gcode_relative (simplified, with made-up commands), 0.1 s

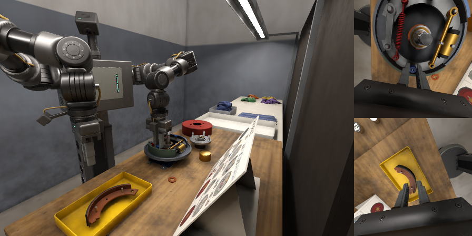R 551 -225 172, 0 0 -100, -100 5 0, 22. L 487 85 97, 0 0 -100, 97 25 0, 17. Base. Camera 1039 -354 425, -68 68 -27, 70 71 2

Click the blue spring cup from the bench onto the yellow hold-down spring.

T2 G91 G1 X0.0 Y0.0 Z0.0 A0.0 B0.0 C0.0 S0.0
